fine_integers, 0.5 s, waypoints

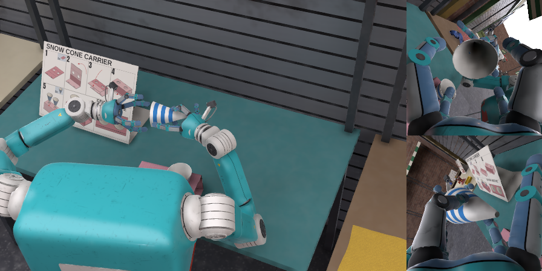R 441 -95 307, 63 77 -13, -21 1 -98, 32, tips 0 -20 124, 85 0 117, 0 26 123, -79 0 120. L 444 13 302, 0 -100 1, 24 1 97, 102, tips 0 58 123, 58 0 123, 0 -58 123, -58 0 123. Base. Camera -785 -452 1536, 67 15 -72, 15 -99 -7
44064,-9504,30659,-15557,7138,-3804,3218,0,-1965,12359,8550,0,11720,0,2593,12329,-7896,0,11977,44411,1314,30237,15536,1928,-1868,10231,0,5756,12330,5767,0,12331,0,-5814,12330,-5785,0,12330,0,0,0

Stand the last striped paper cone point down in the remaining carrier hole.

44063,-9535,30655,-15559,7133,-3802,1752,0,-1262,12146,8712,0,11645,0,1519,11937,-7974,0,12000,44242,-3894,30419,15341,1870,-1882,8783,0,5178,12327,4820,0,12326,0,-4866,12325,-4850,0,12326,2,-1,1
